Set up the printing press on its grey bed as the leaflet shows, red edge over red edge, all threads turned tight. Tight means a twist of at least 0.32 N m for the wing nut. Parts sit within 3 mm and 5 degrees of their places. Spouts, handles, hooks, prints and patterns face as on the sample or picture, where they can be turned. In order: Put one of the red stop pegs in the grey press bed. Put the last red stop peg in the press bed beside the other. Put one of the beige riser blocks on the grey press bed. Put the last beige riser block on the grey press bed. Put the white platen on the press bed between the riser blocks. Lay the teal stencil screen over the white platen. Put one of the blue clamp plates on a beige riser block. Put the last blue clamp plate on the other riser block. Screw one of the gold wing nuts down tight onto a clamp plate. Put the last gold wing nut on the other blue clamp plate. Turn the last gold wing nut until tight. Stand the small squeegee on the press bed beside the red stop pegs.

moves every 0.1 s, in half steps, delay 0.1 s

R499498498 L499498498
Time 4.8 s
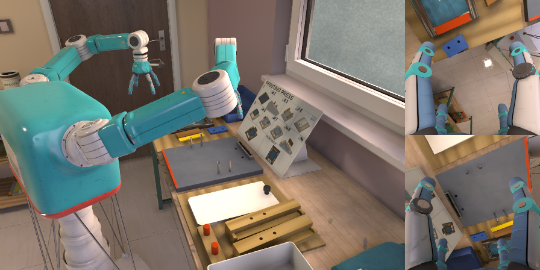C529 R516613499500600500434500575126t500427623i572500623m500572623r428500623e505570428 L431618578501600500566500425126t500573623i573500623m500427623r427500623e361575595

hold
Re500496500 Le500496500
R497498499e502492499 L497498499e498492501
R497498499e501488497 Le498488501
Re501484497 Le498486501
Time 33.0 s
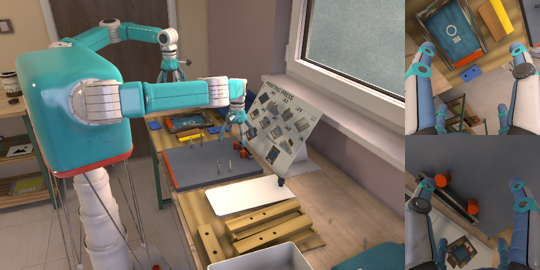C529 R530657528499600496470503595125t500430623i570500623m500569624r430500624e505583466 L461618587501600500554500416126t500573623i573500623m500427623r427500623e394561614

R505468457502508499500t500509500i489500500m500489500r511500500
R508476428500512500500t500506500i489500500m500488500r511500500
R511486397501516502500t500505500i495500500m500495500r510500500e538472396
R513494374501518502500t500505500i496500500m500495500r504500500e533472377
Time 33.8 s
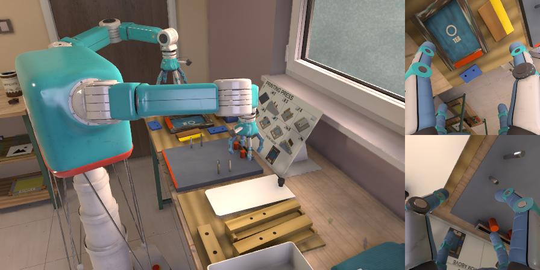C529 R534652487499600498492502600089t500447624i549500623m500549623r452500623e516572427 L461618587501600500554500416126t500573623i573500623m500427623r427500623e394561614

R515496359500520500500t500510499i488500499m500488499r511500499
R514498361500520500500t500503500i501500500m500501500r498500500
R515496359500520500500i504500500m500504500
R514496361501520502500
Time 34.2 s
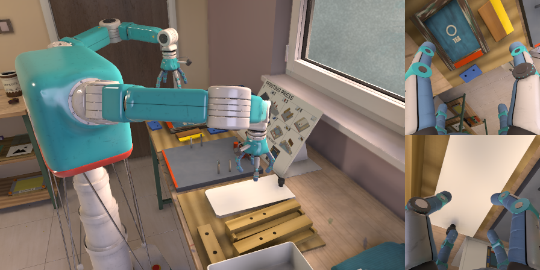C529 R538652457499600499508501600080t500452623i545500623m500545623r455500623e511568401 L461618587501600500554500416126t500573623i573500623m500427623r427500623e394561614

R514498361501520502500
R514498363500520500500
R513498366500518500500
R514504372500518500500
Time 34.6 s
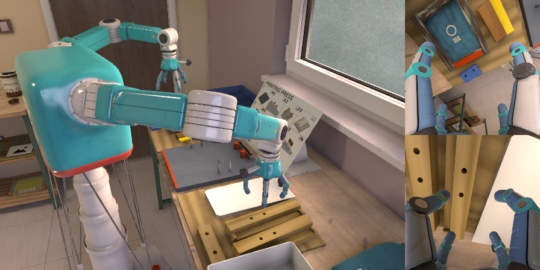C529 R541652427498600500523501597086t500450623i549500623m500549623r450500623e501564381 L461618587501600500554500416126t500573623i573500623m500427623r427500623e394561614

R511522392500516500500
R508540422499514498500
R503538454e500504500
R502526478500504500500e504504505
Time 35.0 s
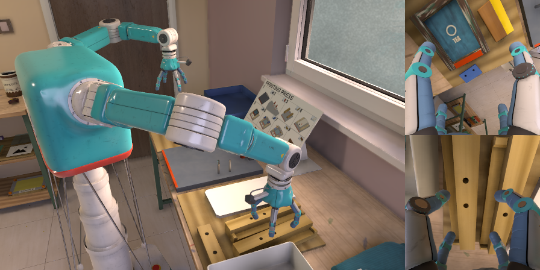C529 R543658406498600500533500594086t500450623i550500623m500549623r450500623e494563374 L461618587501600500554500416126t500573623i573500623m500427623r427500623e394561614

R500510496
R499504498
hold
hold
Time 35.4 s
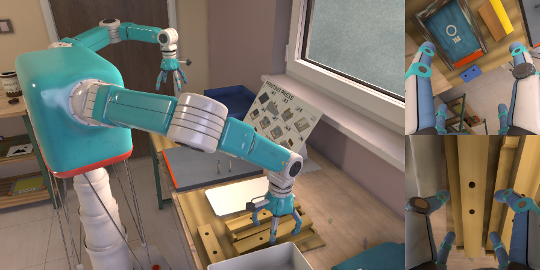C529 R544661404498600500534500594086t500450623i550500623m500549623r450500623e495563374 L461618587501600500554500416126t500573623i573500623m500427623r427500623e394561614

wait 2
R498504501t500505500i495500500m500495500r504500500
R496512501501500497500
R497522499t500505500i495500500m500495500r504500500
R497526499499500498500t500504500i495500500m500495500r505500500
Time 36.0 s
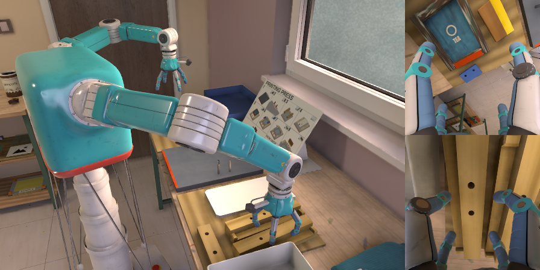C529 R543662405499600501534500594080t500453623i546500623m500546623r453500623e495564375 L461618587501600500554500416126t500573623i573500623m500427623r427500623e394561614

R497522499t500504500i495500500m500495500
R498516501t500505500i495500500m500495500r505500500
R500506500t500505500i495500500m500495500r505500500
R499500498t500505500i495500500m500495500r505500500
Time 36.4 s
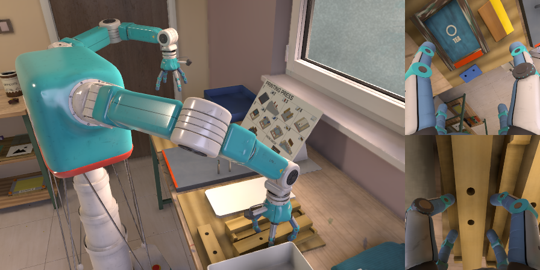C529 R543667405499600500534500594069t500458623i541500623m500541623r457500623e497567376 L461618587501600500554500416126t500573623i573500623m500427623r427500623e394561614

Rt500505500i495500500m500495500r505500500
Rt500506500i495500500m500495500r505500500
Rt500506500i495500500m500495500r506500500
Rt500506500i495500500m500495500r506500500
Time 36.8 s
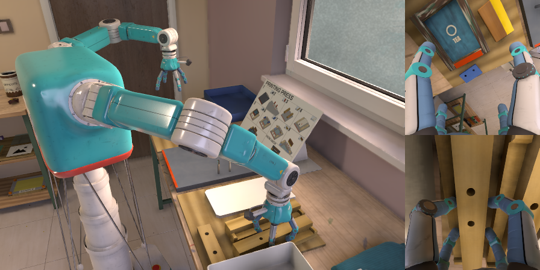C529 R543668404499600500534500594057t500465623i536500623m500536623r463500624e497567376 L461618587501600500554500416126t500573623i573500623m500427623r427500623e394561614

Rt500500499i499500500m500499500r506500500
Rt500506498i492500498m500492498r508500498
R500496500t500518493i476500491m500476491r523500491
R500484500t500528488i463500482m500464482r535500482
R498466501t500529486i461500478m500461478r538500478
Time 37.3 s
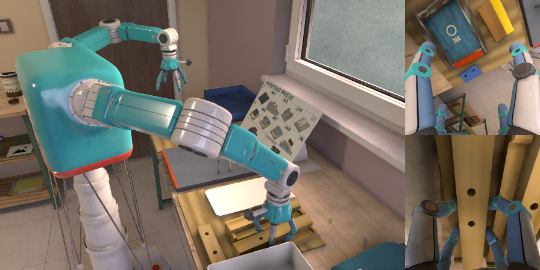C529 R543668404499600500534500594051t500468623i533500623m500532623r468500623e497567376 L461618587501600500554500416126t500573623i573500623m500427623r427500623e394561614

R498438501m500462479r537500479
R498416501500498500500i462500479
R496410506500490500500
R491416516500478500500
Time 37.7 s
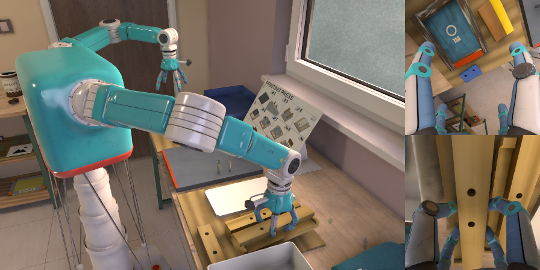C529 R543656405499600500534500594048t500470622i531500623m500531622r469500622e493561373 L461618587501600500554500416126t500573623i573500623m500427623r427500623e394561614

R485440532500462500500
R479468545500448500500
R475486555500436500500
R472492565502428499500
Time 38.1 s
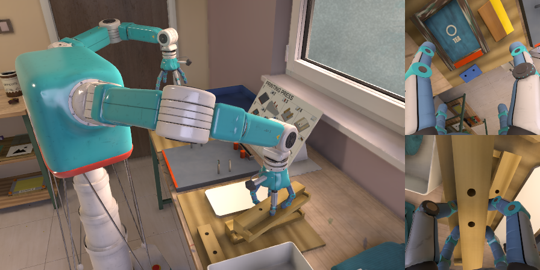C529 R540644411499600500508500600048t500470622i531500623m500531622r469500622e490557371 L461618587501600500554500416126t500573623i573500623m500427623r427500623e394561614

R468496571500424500500
R469496573500426500500e526502526
R469496573500426500500
R468496571502426499500
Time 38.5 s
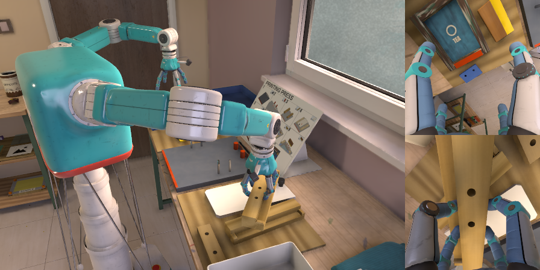C529 R534644426499600500454499589048t500470622i531500623m500531622r469500622e494558375 L461618587501600500554500416126t500573623i573500623m500427623r427500623e394561614

R466498572500426500500
R468496571499426498500
R467494573502424499500
R468494571502424499500
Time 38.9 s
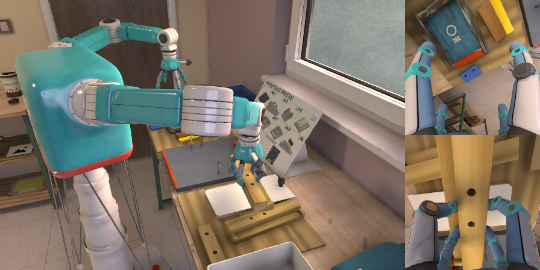C529 R527644442500600500413500550048t500470622i531500623m500531622r469500622e500560382 L461618587501600500554500416126t500573623i573500623m500427623r427500623e394561614

R467496569500426500500
R468498571500426500500e531510552
R469496573500426500500e530506559
R468494571502426499500
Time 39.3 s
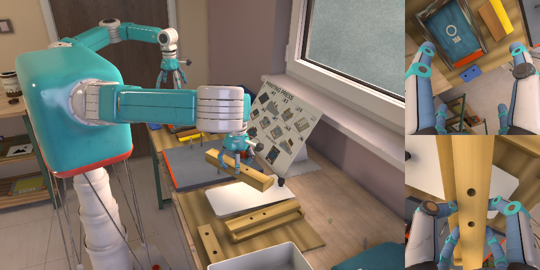C529 R520644457499600500400499495048t500470622i531500623m500531622r469500622e507563392 L461618587501600500554500416126t500573623i573500623m500427623r427500623e394561614

R465496570500426500500
R468494571500426500500
R470496566500428500500
R474496558502434499500t500527487m501463479r536500480
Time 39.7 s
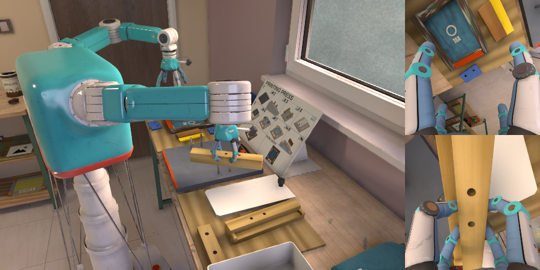C529 R514644473499600500418499442048t500470622i531500623m500531622r469500622e512566405 L461618587501600500554500416126t500573623i573500623m500427623r427500623e394561614

R479498545502446499500m501463479
R484500530502460499500m501463479
R490508517500476500500m501463479
R495512509500490500500m501463479e503504512
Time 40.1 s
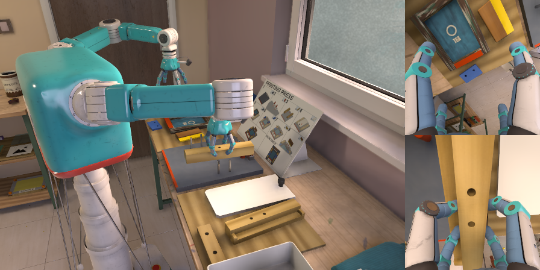C529 R509645483499600500449500414048t500470622i531500623m500531622r469500622e515568414 L461618587501600500554500416126t500573623i573500623m500427623r427500623e394561614

R498508501m501463479e501502508
Rm501463479e500500500
R497496499500500500500m502463479
R497496499m502463479
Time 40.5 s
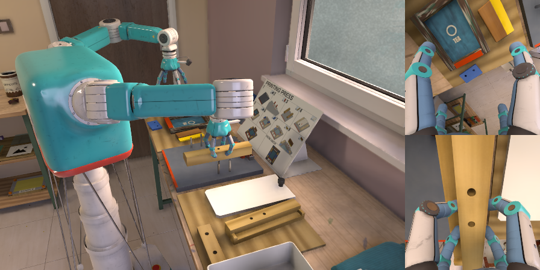C529 R509647484499600500453500412048t500470622i531500623m500531622r469500622e515569416 L461618587501600500554500416126t500573623i573500623m500427623r427500623e394560614

Ri462500478m502463479
R499504496m502463479
R499510496499498498500m502463479
R497514499m502463479
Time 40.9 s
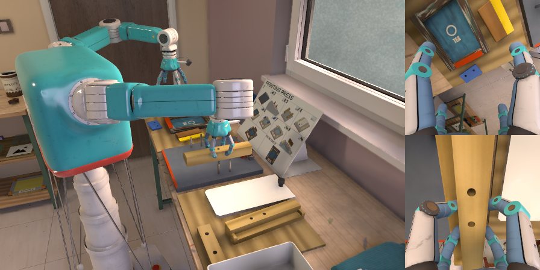C529 R509647484499600500453500411048t500470622i531500623m500531622r469500622e515569416 L461618587501600500554500416126t500573623i573500623m500427623r427500623e394561614

R498514501m502463479
R497516499m502463479
R497518499m502463479
R499526498m502463479
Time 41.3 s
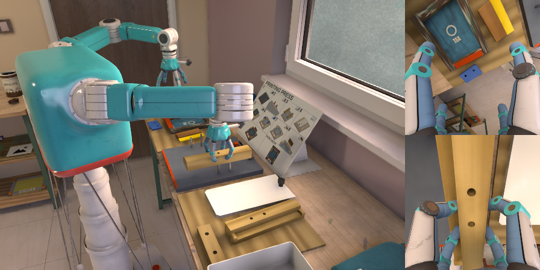C529 R509652484500600499454499411048t500470622i531500623m500531622r469500622e515571417 L461618587501600500554500416126t500573623i573500623m500427623r427500623e394561614

R499534498m502463479
R497538499m502463479
R497538499m502463479
R499528498m502463479
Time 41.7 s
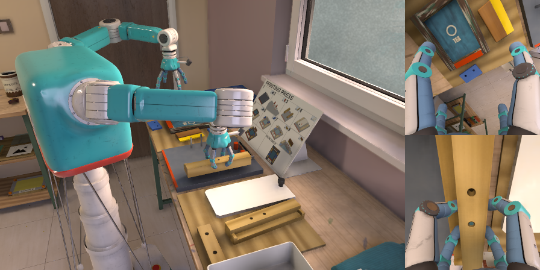C529 R509660484500600499454499411048t500470622i531500623m500531622r469500622e515576419 L462618587501600500554500416126t500573623i573500623m500427623r427500623e394561614

R498518501m502463479
R498506501m502463479
Rm502463479
Rm502463479
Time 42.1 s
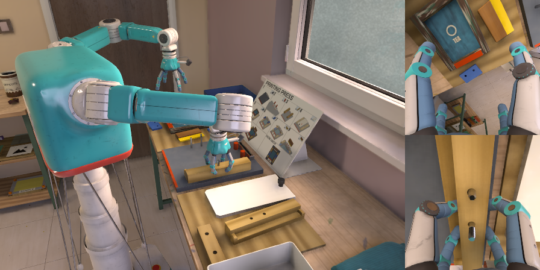C529 R509665484500600499454499411048t500470622i531500623m500531622r469500622e515579420 L461618587501600500554500416126t500573623i573500623m500427623r427500623e394561614

Rm502463479
R499498498t500521492i470500486m502470487r529500487
R499496498t500507498i489500497m501489497r511500497
R499494498t500499500i501500500m500501500r499500500
Rt500498500i502500500m500502500r498500500
R498490501t500497500i502500500m500502500r497500500
R498480501t500497500i503500500m500503500r497500500
R499468498500502500500t500488500i512500500m500512500r488500500
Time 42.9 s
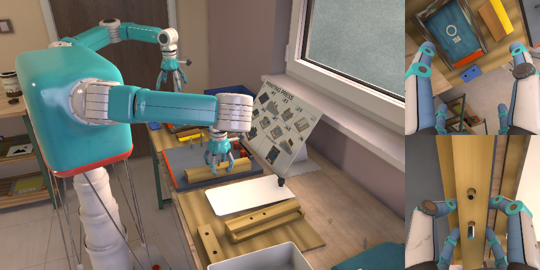C529 R509664484500600499454499411055t500466623i534500623m500534623r466500623e515579419 L461618587501600500554500416126t500573623i573500623m500427623r427500623e394561614

R504444488500510500500t500483500i518500500m500518500r484500500e500462483
R512426471500520500500t500487500i513500500m500513500r487500500
R528434441500540500500t500494500i506500500r493500500
R541460413500560500500t500499500m500501500
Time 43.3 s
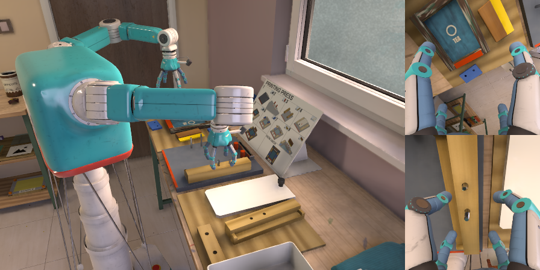C529 R510653481500600499447500415084t500451623i549500623m500549623r452500623e515572415 L461618587501600500554500416126t500573623i573500623m500427623r427500623e394561614

R550480394500572500500
R554492388502576499500
R556498387500578500500
R557500385500578500500
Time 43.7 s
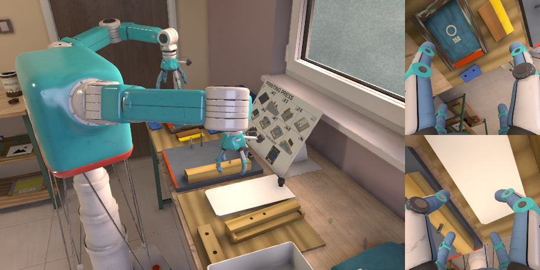C529 R521648460500600500413500451087t500450623i550500623m500550623r450500623e508566395 L461618587501600500554500416126t500573623i573500623m500427623r427500623e394561614

R557506385500578500500e462482442
R556518387500576500500e466486453
R549538401500568500500
R537556421500556500500
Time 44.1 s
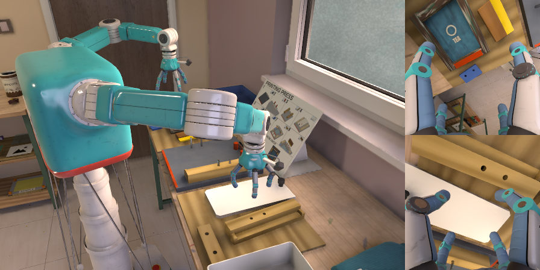C529 R534650436500600500400500509086t500450623i550500623m500550623r450500623e500563381 L461618587501600500554500416126t500573623i573500623m500427623r427500623e394561614

R523548450500536500500
R509528479500514500500
R502510493500504500500
hold
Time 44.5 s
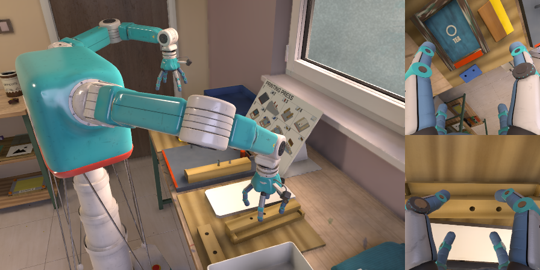C529 R539660424499600500407499537086t500450623i550500623m500550623r450500623e499566379 L461618587501600500554500416126t500573623i573500623m500427623r427500623e394561614

hold
hold
hold
R499496503
hold
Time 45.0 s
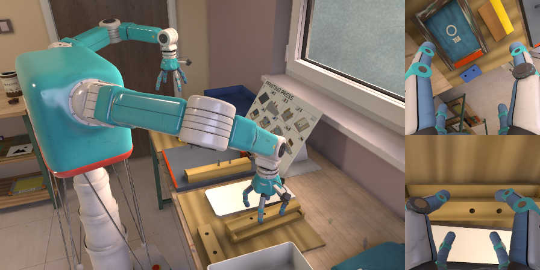C529 R540661424499600500407499537086t500450623i550500623m500550623r450500623e499566379 L461618587501600500554500416126t500573623i573500623m500427623r427500623e394561614

hold
hold
R497504499t500506500i495500500m500495500r505500500
R499512498
R499522498m500495500r505500500
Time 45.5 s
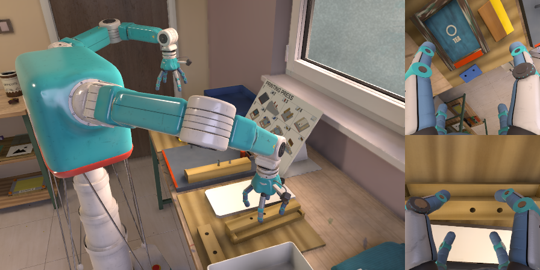C529 R539661424499600500407499537084t500451623i549500623m500549623r451500623e500566380 L461618587501600500554500416126t500573623i573500623m500427623r427500623e394561614

R499528496497502499500t500505500i495500500m500495500r505500500
R499526496t500505500i495500500m500495500r505500500
R500516500500500500500t500505500i495500500m500495500r505500500
R499506498t500505500i495500500m500495500r505500500
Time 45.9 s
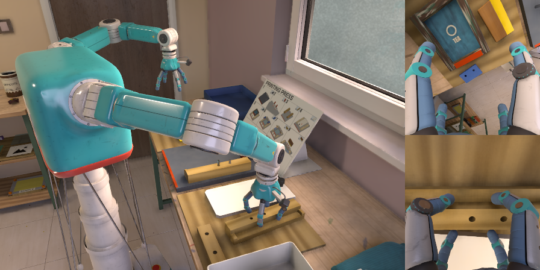C529 R540667424500600499407500537071t500458623i543500623m500543623r457500623e501569381 L461618587501600500554500416126t500573623i573500623m500427623r427500623e394561614

R497500499t500505500i495500500m500495500r505500500
Rt500505500i495500500m500495500r505500500
Rt500505500i495500500m500495500r505500500
Rt500505500i495500500m500495500r505500500
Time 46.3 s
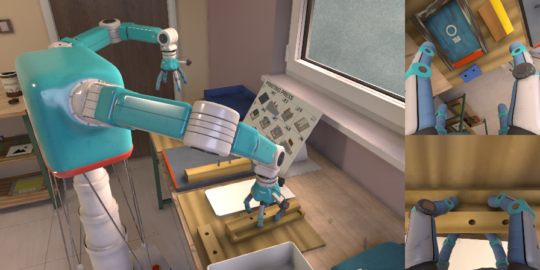C529 R539668424499600499407500537059t500464623i538500623m500537623r463500623e501570381 L461618587501600500554500416126t500573623i573500623m500427623r427500623e394561614

Rt500500499i495500500m500495500r505500500
Rt500499500i494500500m500499500r501500500
Rt500506499i493500498m500493498r507500498
Rt500518495i478500492m500478492r523500492
Rt500527489i465500482m500464482r536500482
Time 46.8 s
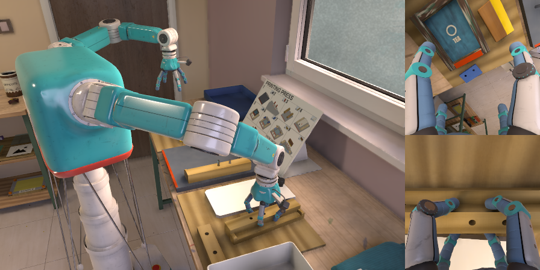C529 R539668424499600499407499537054t500466623i533500624m500534623r466500623e501570381 L461618587501600500554500416126t500573623i573500623m500427623r427500623e394561614

R499498498t500528486i461500478m500461478r539500478
Rm500462479r538500479
Ri463500479
Rt500526487
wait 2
R498484501
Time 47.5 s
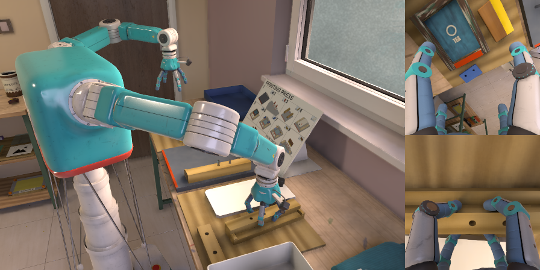C529 R539668423499600500407499537048t500470622i530500622m500531622r468500622e501570381 L461618587501600500554500416126t500573623i573500623m500427623r427500623e394561614

R497466503
R494438517
R484416536
R473408562500502500500
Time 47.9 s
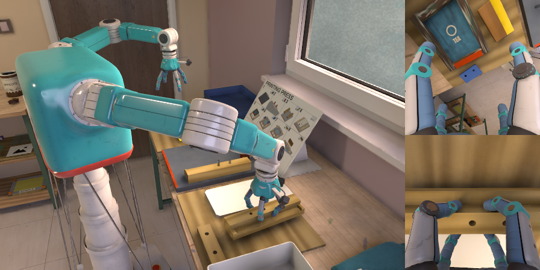C529 R539662425499600500407499537048t500470622i530500622m500531622r468500622e500567380 L462618587501600500554500416126t500573623i573500623m500427623r427500623e394561614

R464414588e510472520
R456440606500504500500e527488541
R451466614e538504558
R448486618500502500500e542508574
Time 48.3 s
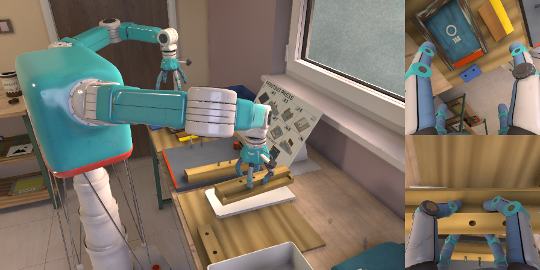C529 R532645443500600500408500539048t500470622i530500622m500531622r468500622e502562384 L461618587501600500554500416126t500573623i573500623m500427623r427500623e394561614

R447494622500502500500
R449496619500504500500
R450494619502504499500
R449494619
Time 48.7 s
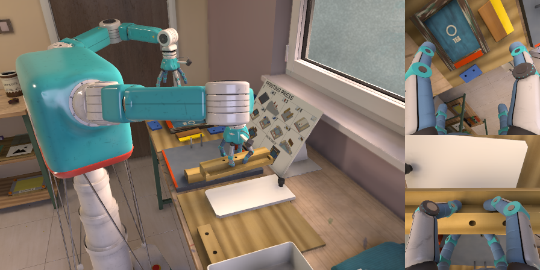C529 R521644469500600499409500541048t500470622i530500622m500531622r468500622e511565402 L462618587501600500554500416126t500573623i573500623m500427623r427500623e394561614

R448496618500502500500
R449496619502504499500i463501479r538501479e511512618
R450494617i463501479r538501479
R449494619502502499500i463501479r538501479
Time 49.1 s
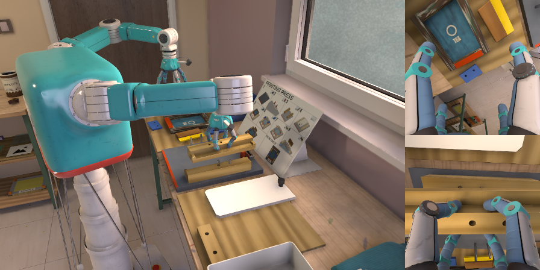C529 R510644495500600499410500543048t500470622i530500622m500531622r468500622e516569426 L462618587501600500554500416126t500573623i573500623m500427623r427500623e394561614

R450496617500502500500i463501479r538501479
R449496615500504500500i463502479r538502479
R452494607i463502479r538502479
R459496587502502499500i463502479r538502479e465506585
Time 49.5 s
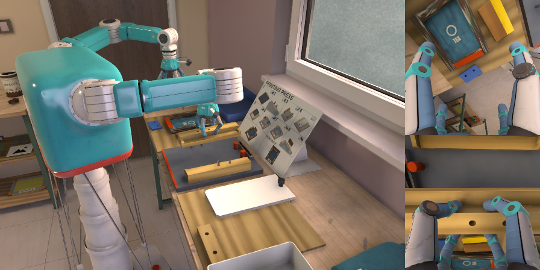C529 R499644521500600499411500545048t500470622i530500622m500531622r468500622e512572452 L462618587501600500554500416126t500573623i573500623m500427623r427500623e394561614

R469502564i463502479r538502479e468502566
R482508537i463502480r537502480e480508536
R491512516i463502480r538502480
R497508503i463502479r538502479
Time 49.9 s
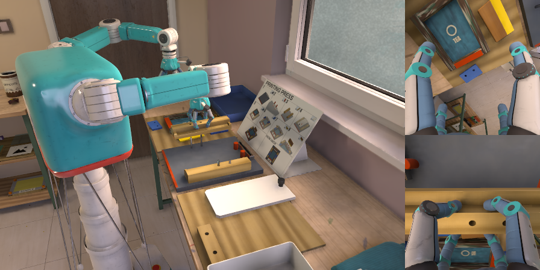C529 R493645536500600500411500546048t500470622i530500623m500531622r468500622e505574467 L461618587501600500554500416126t500573623i573500623m500427623r427500623e394561614

R500500500499502498500i463502480r538502480
Ri463502480r537502480
Ri463502480r537502480
Ri463502480r537502480
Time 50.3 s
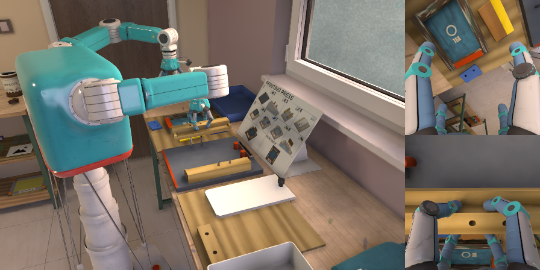C529 R492647537501600500412501547048t500470622i530500623m500531622r468500623e504575468 L461618587501600500554500416126t500573623i573500623m500427623r427500623e394561614

R499504496i463502480r538502480
R499512496501500502500i463502480r538502480
R499516498i463502480r537502480
R500514500i463502480r537502480
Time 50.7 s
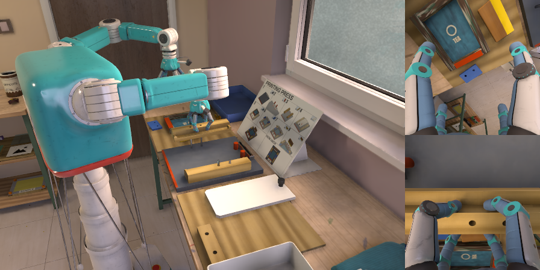C529 R493649536500600500412500547048t500470622i530500623m500531622r468500623e504576467 L461618587501600500554500416126t500573623i573500623m500427623r427500623e394561614

R497514499i463502480r537502480
R497518499i463503480r537503480
R499526498i463503480r537503480
R499534498i463503480r537503480
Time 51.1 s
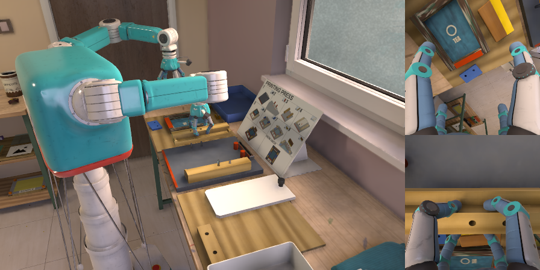C529 R493654536500600500412500547048t500470622i530500623m500531622r468500622e504579468 L461618587501600500554500416126t500573623i573500623m500427623r427500623e394561614

R497538499i463503480r537503480
R497538499i463503480r537503480
R499528498i463503480r537503480
R499516498t500527487i463503480r537503480
